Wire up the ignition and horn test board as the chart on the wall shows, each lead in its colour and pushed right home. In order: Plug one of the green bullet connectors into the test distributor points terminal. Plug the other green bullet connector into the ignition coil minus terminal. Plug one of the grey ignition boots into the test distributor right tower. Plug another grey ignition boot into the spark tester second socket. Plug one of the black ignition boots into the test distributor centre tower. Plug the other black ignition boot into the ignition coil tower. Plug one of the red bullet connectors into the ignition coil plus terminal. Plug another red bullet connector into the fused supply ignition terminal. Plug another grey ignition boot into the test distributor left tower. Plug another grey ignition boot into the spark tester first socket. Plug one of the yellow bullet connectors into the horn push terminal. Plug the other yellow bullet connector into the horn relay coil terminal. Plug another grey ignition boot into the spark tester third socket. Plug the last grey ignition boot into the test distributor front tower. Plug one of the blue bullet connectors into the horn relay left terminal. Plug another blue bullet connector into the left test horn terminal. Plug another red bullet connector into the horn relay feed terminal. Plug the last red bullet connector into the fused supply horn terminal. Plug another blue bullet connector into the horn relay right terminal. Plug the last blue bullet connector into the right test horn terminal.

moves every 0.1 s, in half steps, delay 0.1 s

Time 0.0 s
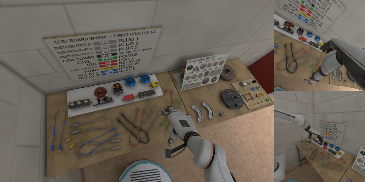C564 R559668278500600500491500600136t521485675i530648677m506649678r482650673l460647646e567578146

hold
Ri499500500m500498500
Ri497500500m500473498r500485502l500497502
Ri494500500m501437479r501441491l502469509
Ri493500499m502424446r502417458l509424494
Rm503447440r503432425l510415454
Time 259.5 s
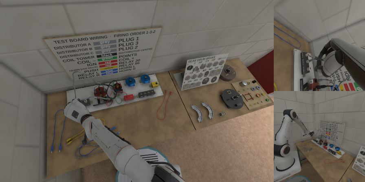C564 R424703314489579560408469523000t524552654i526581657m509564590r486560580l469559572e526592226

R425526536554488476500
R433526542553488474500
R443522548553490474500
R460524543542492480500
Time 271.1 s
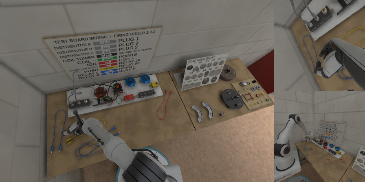C564 R406725278416540463511579560010t524544654i525589656m509561605r486557594l470555585e516602234

R502512487534456486500
R502512485534458486500
R501510483534458486500
R499506484534456488500
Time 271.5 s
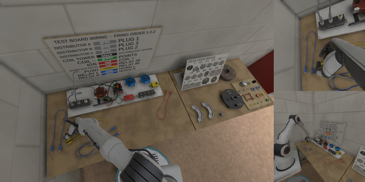C564 R407729275437559450495561579010t524544654i525589656m509561605r486557594l470555585e515603234

R501508481534456486500
R503508482534456486500
R502504485534456488500
R500506485532456489500
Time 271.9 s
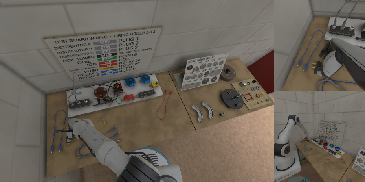C564 R409732271461577450471541586010t524544654i525589656m509561605r486557594l470555585e513603232

R500514485532456489500
R501522487530460489500
R500532492521472492500
R501538498512486497500
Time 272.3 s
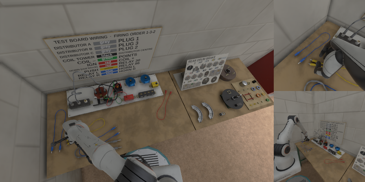C564 R409737269482590461446524581010t524544654i525589656m509561605r486557594l470555585e510604230

R503528497
hold
R502498499500500500500
hold
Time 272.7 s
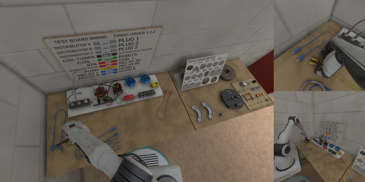C564 R409742269484591463444523579010t524544654i525589656m509561605r486557594l470555585e508607231

R502498499
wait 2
R499498498
R497500497
R495502495
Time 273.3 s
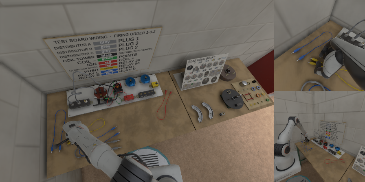C564 R409742269485592463443523579010t524544654i525589656m509561605r486557594l470555585e508607231

R492504494
R492504494
R495506495
R497508497
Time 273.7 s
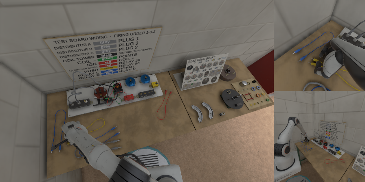C564 R407743268485591463443523579010t524544654i525589656m509561605r486557594l470555585e506609230

R499510498
R502508499
R502508499
R502508499
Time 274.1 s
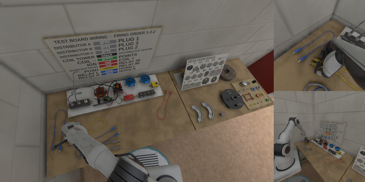C564 R407745268485592463443523579010t524544654i525589656m509561605r486557594l470555585e505610231

R502508499
R504506499500498500500
R502498499500500500500
R503498497i500501501
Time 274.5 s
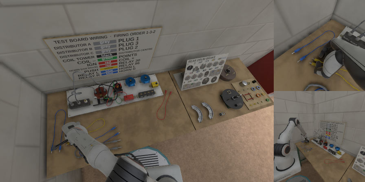C564 R406746268485592463443522579009t524544654i525588656m509561605r486557594l470555585e505611231

R503498497500500500500i500501501
hold
hold
hold
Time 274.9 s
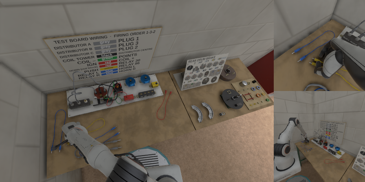C564 R407746268485592463443522579009t524544654i525589656m509561605r486557594l470555585e505611231

R501500498
R501502498i499500501
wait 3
R503504497t500505500i501495500
R503506497
R503508497i501495500
